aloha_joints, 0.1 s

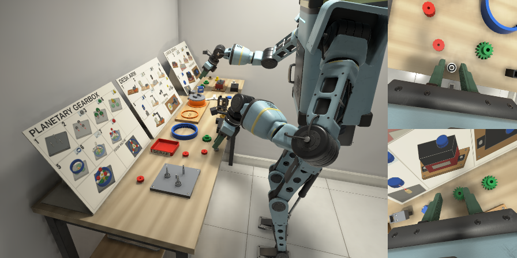R joints 40 35 -16 70 -151 66 17, 599 -472 86, 53 -13 -84, -25 -97 0, 45. L joints 16 45 -40 123 -161 79 52, 365 251 36, 44 1 -90, 1 -100 0, 31. Torso joints 518. Base. Camera 234 1082 576, 23 -84 -49, -96 -27 0
[0.272, 0.792, -0.703, 2.145, -2.811, 1.377, 0.909, 0.28, 0.707, 0.603, -0.288, 1.223, -2.641, 1.151, 0.299, 0.40, 0.518, 0.000, 0.000, 0.000]

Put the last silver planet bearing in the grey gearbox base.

[0.259, 0.779, -0.713, 2.104, -2.834, 1.337, 0.905, 0.28, 0.707, 0.603, -0.287, 1.223, -2.641, 1.151, 0.299, 0.40, 0.518, 0.000, 0.000, 0.000]
